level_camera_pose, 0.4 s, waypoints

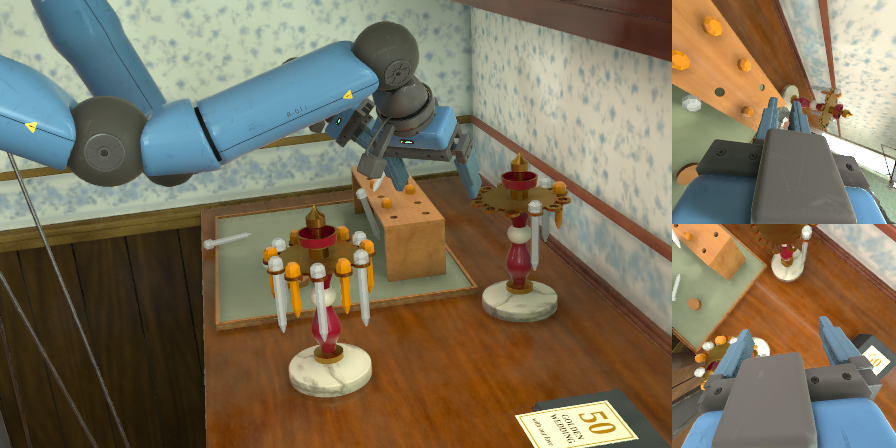R 105 336 998, 28 84 47, 86 0 -51, 94. L 67 417 1443, 74 63 -25, 46 -73 -50, 20. Base. Camera 637, -3 36 93, 100 8 0
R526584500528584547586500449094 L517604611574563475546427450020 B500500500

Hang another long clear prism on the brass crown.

L530595599579551465509434426007
